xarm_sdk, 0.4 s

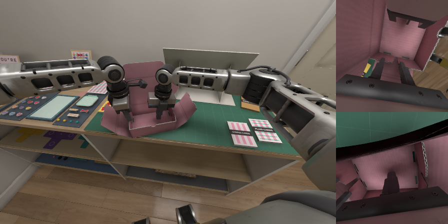R 481 -60 43, 0 19 -98, -1 -98 -19, 0. L 487 66 84, 11 -1 -99, -99 2 -11, 39. Base. Head -14 45. Camera 118 -19 434, 69 -17 -71, -24 -97 0
right.set_servo_cartesian([481.1, -60.4, 43.2, -169.2, 0.1, -0.9])
right.set_gripper_position(0)
left.set_servo_cartesian([487.0, 66.0, 83.9, -173.6, -0.4, -91.0])
left.set_gripper_position(304)
base.move(0.0, 0.0, 0.0)
head.move(-13.6, 45.0)

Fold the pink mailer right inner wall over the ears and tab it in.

right.set_servo_cartesian([482.1, -100.8, 134.1, -167.4, 0.0, -0.9])
left.set_servo_cartesian([484.3, 66.7, 70.9, -174.5, 0.0, -90.4])
left.set_gripper_position(315)
base.move(0.0, -0.1, 0.0)
head.move(-13.5, 45.0)
